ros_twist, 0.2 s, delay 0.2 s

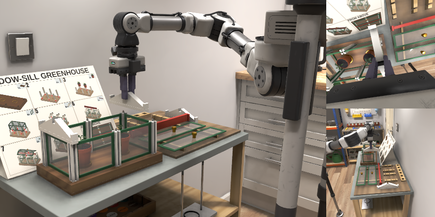R 649 184 199, 0 -1 -100, -3 -100 1, 18. Base. Camera -202 957 446, 65 -72 -25, -74 -67 1

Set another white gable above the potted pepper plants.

twist: {linear: {x: -0.057, y: 0.226, z: -0.004}, angular: {x: 0.00, y: 0.00, z: 0.00}}
gripper: {position: 0.000}
cmd_vel: {linear: {x: 0.000, y: 0.000}, angular: {z: 0.00}}
